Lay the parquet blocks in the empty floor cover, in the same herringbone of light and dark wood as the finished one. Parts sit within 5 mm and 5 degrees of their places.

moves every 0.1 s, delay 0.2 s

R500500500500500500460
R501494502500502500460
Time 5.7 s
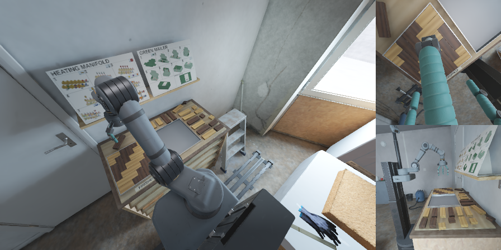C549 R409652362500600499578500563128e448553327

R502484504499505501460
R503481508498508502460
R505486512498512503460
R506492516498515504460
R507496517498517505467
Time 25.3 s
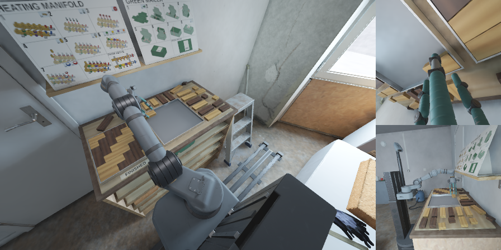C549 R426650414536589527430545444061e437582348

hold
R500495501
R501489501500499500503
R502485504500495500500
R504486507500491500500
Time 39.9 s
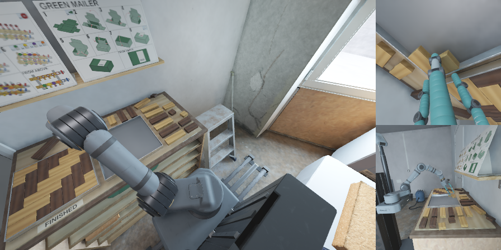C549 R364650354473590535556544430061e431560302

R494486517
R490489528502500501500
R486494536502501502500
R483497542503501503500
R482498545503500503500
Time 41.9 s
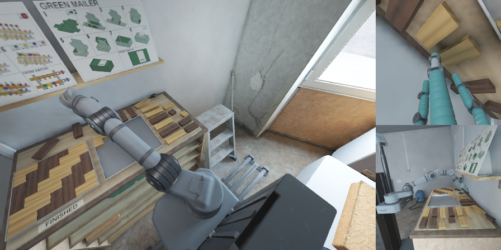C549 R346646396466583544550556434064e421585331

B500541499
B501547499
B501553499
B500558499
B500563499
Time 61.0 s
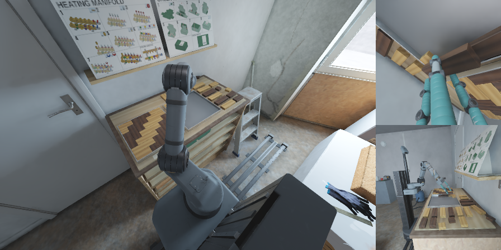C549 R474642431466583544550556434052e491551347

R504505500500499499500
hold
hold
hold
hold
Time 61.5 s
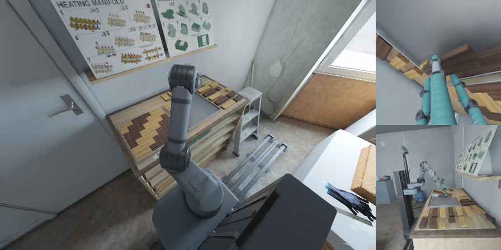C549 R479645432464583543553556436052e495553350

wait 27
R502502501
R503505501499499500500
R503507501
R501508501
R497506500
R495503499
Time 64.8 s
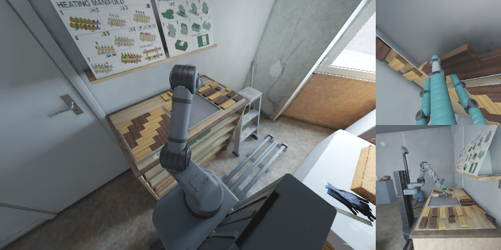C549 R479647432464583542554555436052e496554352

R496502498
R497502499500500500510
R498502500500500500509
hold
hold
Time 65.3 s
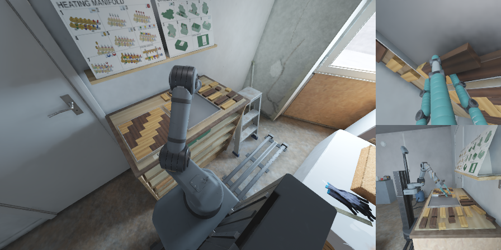C549 R478649432464583542554555436055e495555352

hold
hold
R500496500
R498491501500500500503
R492486505
R485486511
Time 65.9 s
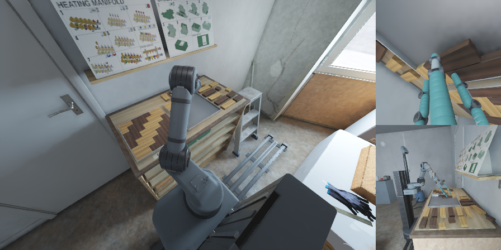C549 R478649432464583542554555436061e495554352

R476490517
R470494522
R465496526501500501500
R462498527
R461500528
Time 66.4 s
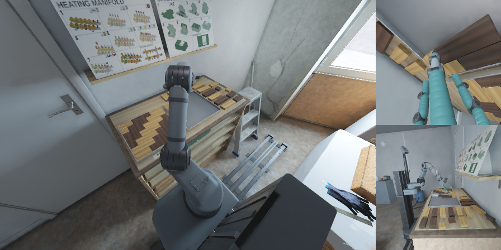C549 R470643437464584541554555436064e491555355

R461501528501501500500
R464502525
R470503521
R479505516
R487506511502500501500
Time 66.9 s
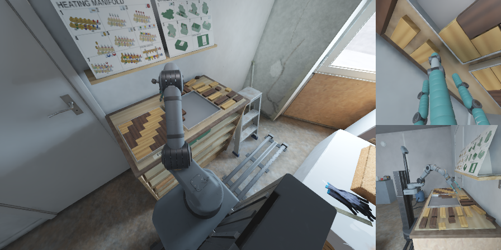C549 R450643451465584542553555436064e482565365

R493504505
hold
hold
hold
hold
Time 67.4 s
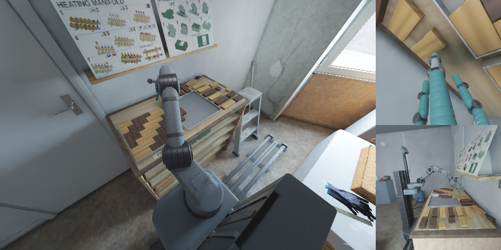C549 R441646457464583543553556436064e478570369

B500497500
B500491500
R501500501 B500484500
B500477500
B500471501
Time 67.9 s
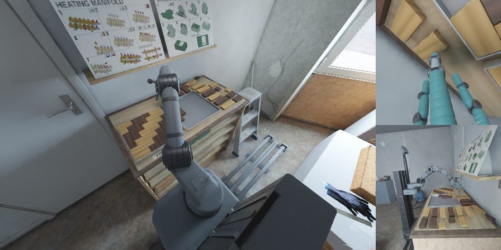C549 R441645457464583543553556436064e478569368

B500465501
B500459501
B501454500
B501449500
B500444501
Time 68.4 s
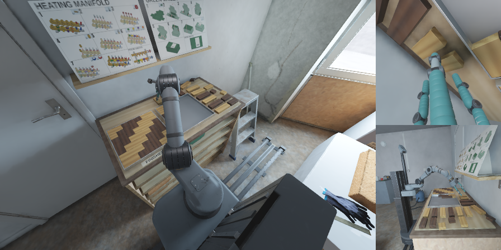C549 R441645457464583543553556436064e477569367

B500440501
B500437501
B500434501
B500430501
B500428501
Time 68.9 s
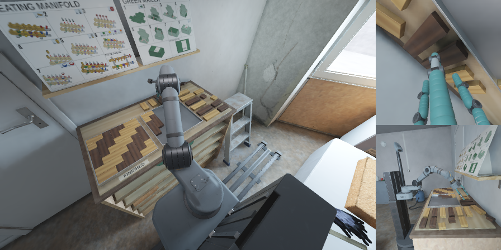C549 R441646457464583543553556436064e479569369

B500427501
B500426501
B500426501
B500426501
B500427501
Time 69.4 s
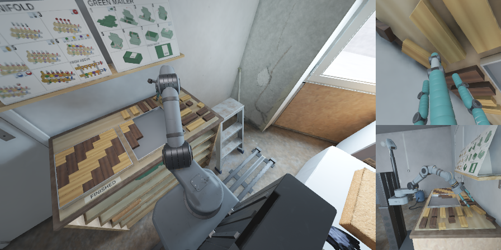C549 R441646457464583543553556436064e476569366

B500428501
B500431501
B500433501
B499436501
B499440501
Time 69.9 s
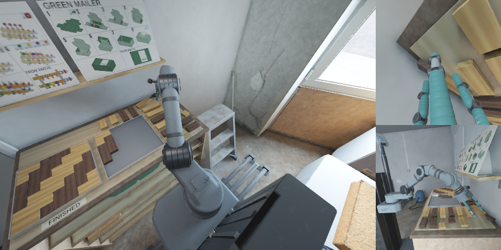C549 R441646457464583543553556436064e476570366

B500445500
B500449500
B500454501
B500459501
B499465500
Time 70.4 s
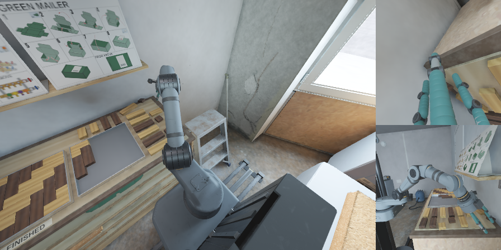C549 R441646457464583543553556436064e479570369

B499471500
B500478500
B500484501
B500491500
hold
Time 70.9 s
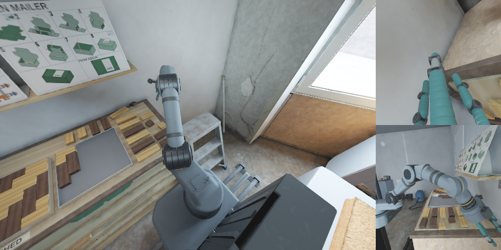C549 R441646457464583543553556436064e478570369

hold
hold
hold
hold
R496497497
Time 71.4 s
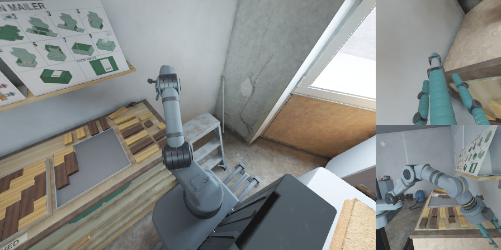C549 R441646457464583543553556436064e479569369

R491494493
R484493488
R479495484
R471498477
R465499473
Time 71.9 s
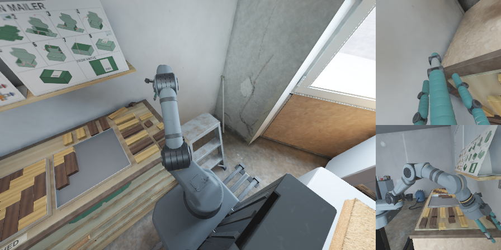C549 R438644454464583543553556437064e476568366

R459499469
R457500467
R456500466
R456500466
R456500465
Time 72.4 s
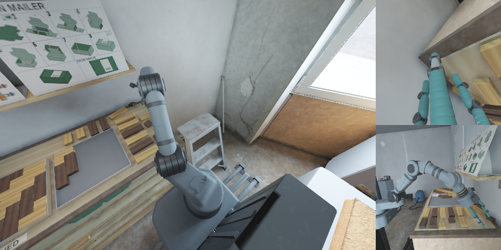C549 R417643437464583543553556436064e465563355

R456500466500501500500
R456500466
R455500466
R456500466
R456500466
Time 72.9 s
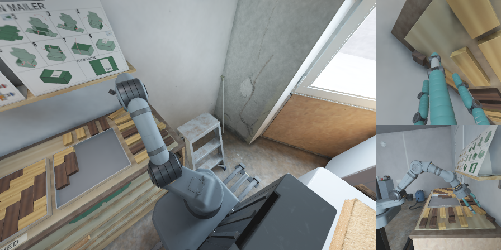C549 R393643419465583544552556436064e451561341

R456500466
R455500466
R456500466
R456500466
R456500466499500501500
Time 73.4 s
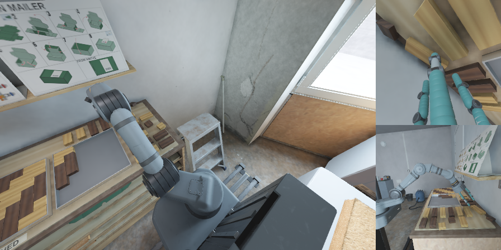C549 R370643400465583544553556436064e438565329

R457501466
R462504470
R467508475
R477511483
R486511491
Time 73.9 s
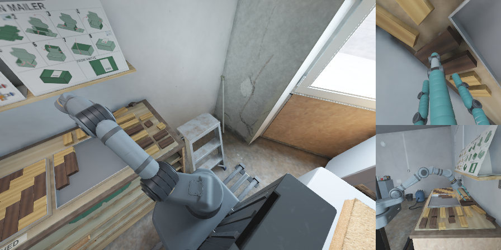C549 R350644384465583543552555435064e425573320

R494506496
R498502499
hold
hold
R502504500500501500500
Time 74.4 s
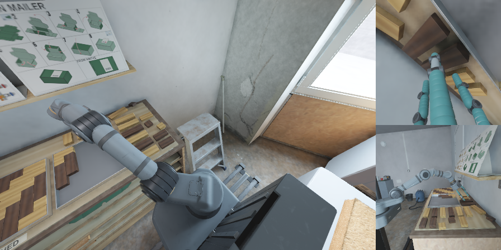C549 R343648379465583543552556435064e420578318

R503508498
R502512498
R500514499
R500510500499500500500
R500504500
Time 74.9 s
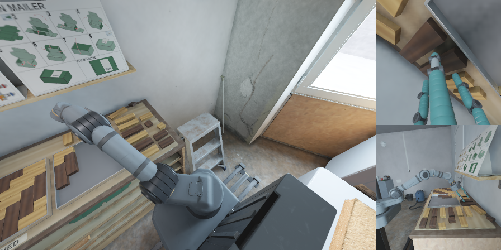C549 R344651379465583543551556435064e420578318

R501501500
hold
hold
R500500500500500500486
hold
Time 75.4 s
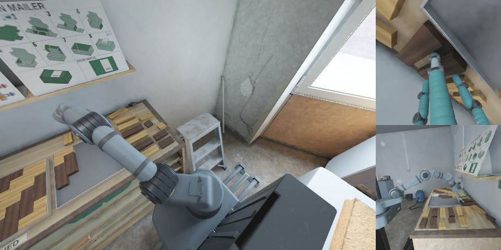C549 R344654379465583543552555434064e420579318

hold
hold
hold
hold
R500499500500500500489
R500494500
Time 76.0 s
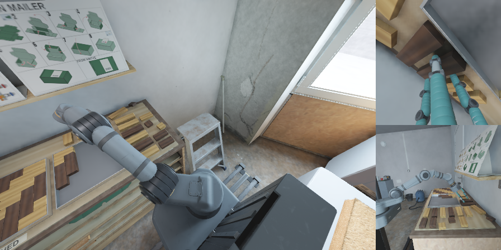C549 R344654378465583543552555434053e420579318

R500488500
R500479498
R500474494
R501475480
R502481464501500500500
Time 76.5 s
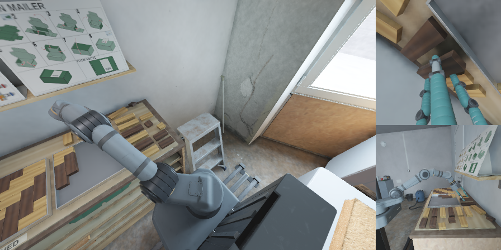C549 R344647378465583543552555434052e420577317

R503489450
R504496445
R504501444
R504502446
R504504451
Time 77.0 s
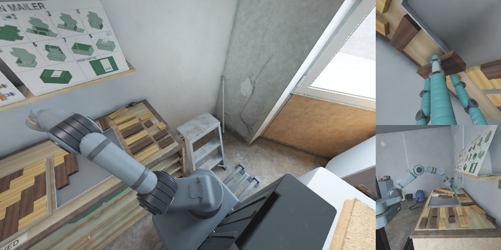C549 R346640356464583544551556435052e424567302

R504508459
R502511472
R501511483
R500507493
R500503497
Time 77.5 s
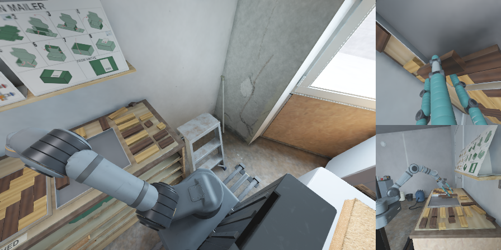C549 R347644335465583544551556435052e426563286

hold
hold
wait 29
R504499499
R508500498500501499500
R506502498
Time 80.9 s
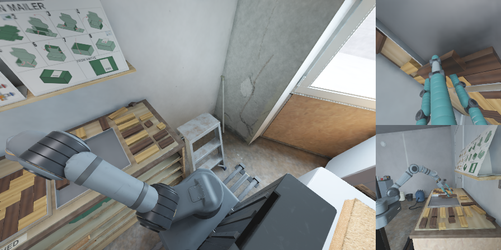C549 R348645333465583544552556435052e426563284

R502506499
R500508500
R500508500
R498505499
R496503499
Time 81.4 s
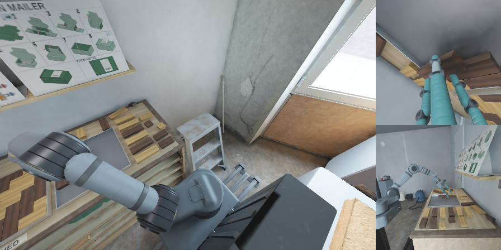C549 R350647333466583544552555434052e427563284

R496502500
R498503500500500500510
R499501500500500500509
hold
hold
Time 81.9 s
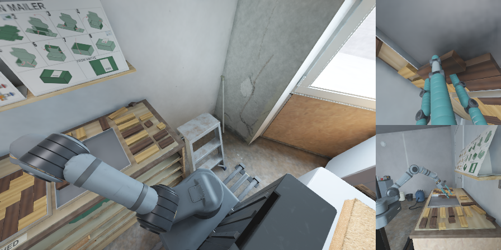C549 R348650333467583544552555434052e425565284

hold
hold
R501495500
R503490501500499500500
R511486502500496500503
R521486504499492500500
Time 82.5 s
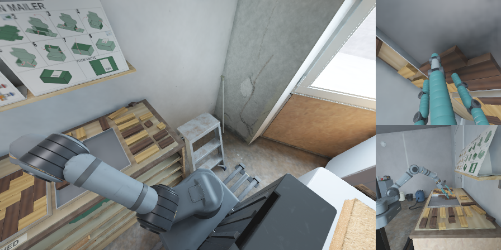C549 R348649333467583544552555434061e425565284

R531489506499488500500
R539494508499486499500
R544499508499483498500
R546501509499482498500
R544501509499483498500
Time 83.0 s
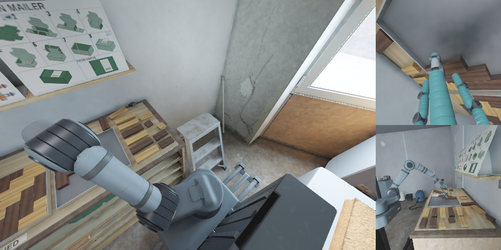C549 R361643335460584537562555443064e438553286

R540501509499484498500
R538501508498485498500
R538501508498485498500
R538501508498485499500
R540501508498484498500
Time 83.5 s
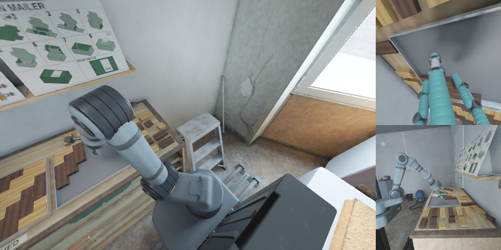C549 R383643340452585524577553464064e458542300

R542500508498483498500
R544500507498482498500
R547500507498481499500
R548500508499480499500
R548500509499480498500
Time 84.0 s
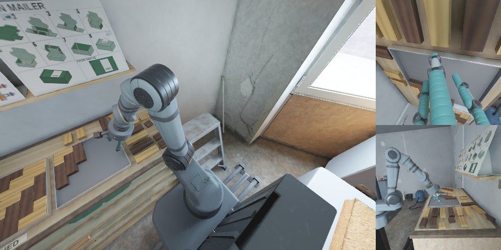C549 R405643345450586509585550488064e482540318

R547500508499480498500
R547501508499480498500
R547501509499480498500
R548501509499481498500
R548501509500481498500
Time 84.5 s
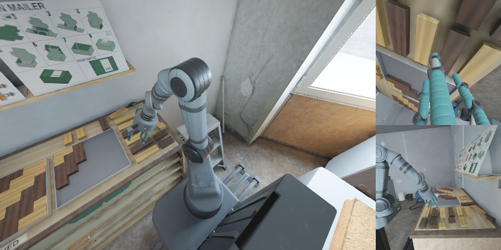C549 R431643350452587491585549518064e501541328

R548501509500481498500
R544504508500482497500
R538507507500484498500
R528510505500488498500
R518512504500493499500
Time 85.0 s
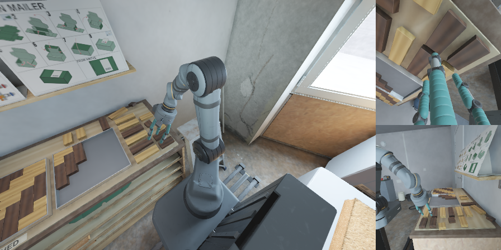C549 R456644355460588477575547546064e511542334

R509509502500496499500
R503504500
hold
hold
R499502496499500499500
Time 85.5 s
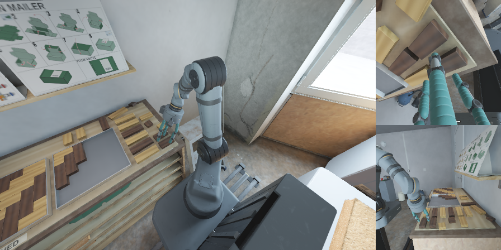C549 R465648356464589472569546556064e513543339

R499503493
R499504494
R500504498
R500508499
R500512500
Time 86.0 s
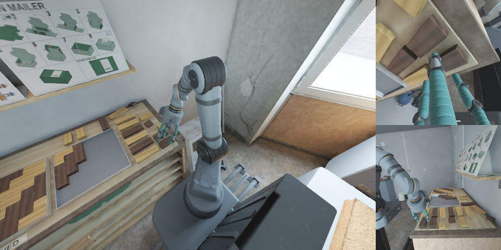C549 R464649354465589471570545556064e512543339

R500509500
R500504500
hold
hold
R500500500500500500486
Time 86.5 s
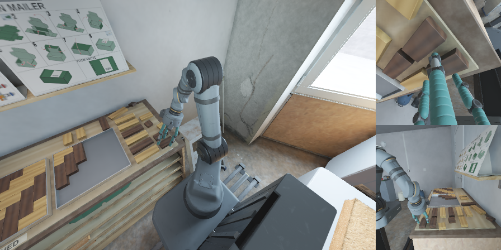C549 R464653354465589471570546556064e511544341

hold
hold
hold
hold
hold
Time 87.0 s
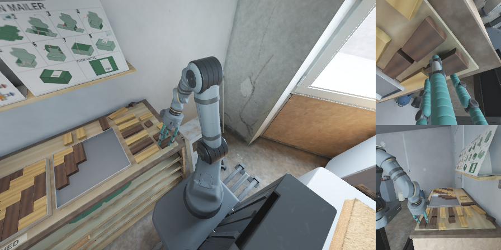C549 R464653354465589471570546556053e511544341

R500499500500501500489
R500494500
R500488500
R498480500
R492475500500502500500
R479477499500508500500
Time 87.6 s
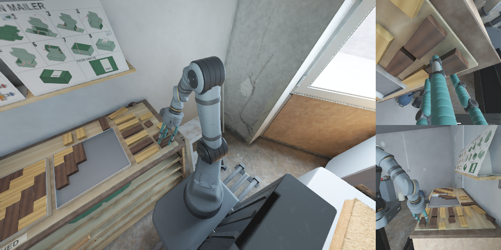C549 R464651354465589471570545555052e512543339

R465483499500514500500
R454491499499517501500
R450496499500518501500
R450499499500519501500
R450499498500520501500
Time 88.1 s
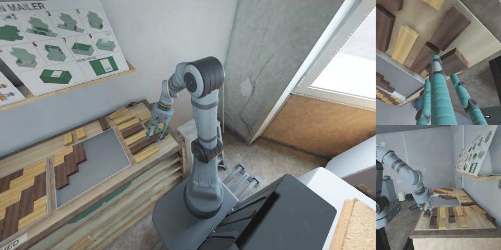C549 R451641354461589478579545542052e509541332

R450500499501520501500
R450500499501520501500
R449499499501520501500
R450499499501520501500
R450499499501519501500
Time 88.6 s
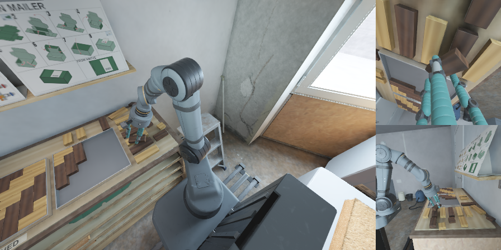C549 R422641352455589494589545508052e495541328

R450500499500519501500
R450500499500520501500
R451500499501520500500
R451499499502520500500
R451500499501520500500
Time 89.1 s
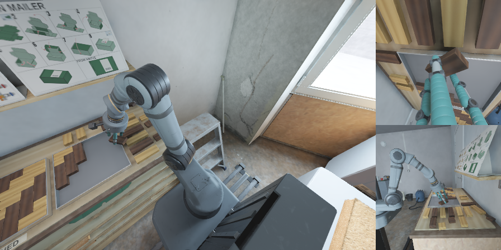C549 R395641352456589510586545476052e474542322

R451500499501519501500
R451500500501519501500
R452500500502520500500
R453501500502520500500
R457504500501518501500
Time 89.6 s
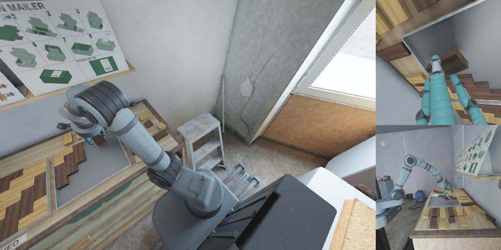C549 R369641351463590525573544448052e448548311

R463508500501515501500
R474511501501510501500
R484511501501506501500
R494507501
hold
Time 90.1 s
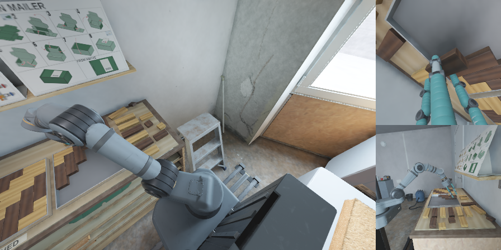C549 R350644350471589535556545431052e426562306

hold
R500500500
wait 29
R502503500500500499500
R504506500
R503508500
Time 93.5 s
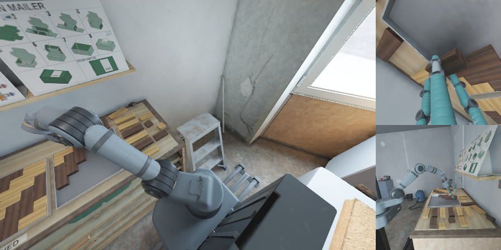C549 R349646350471589535555546430052e424564306

R501508500499500500500
R498506500
R496504500
R496503500
R498502500500500500510
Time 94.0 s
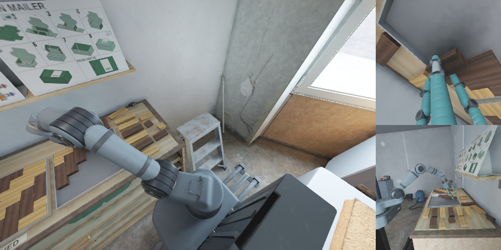C549 R350649350472590535556545430052e424565306

R499501500501500500509
hold
hold
hold
hold
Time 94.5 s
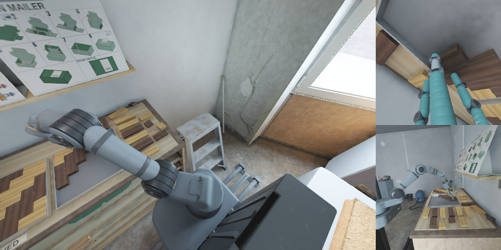C549 R349650350472589535556545430061e423566306

hold
R501497502500499500460
R503492506500499501460
R506489514501499501460
R510490522502498502460
R513493531503496502465
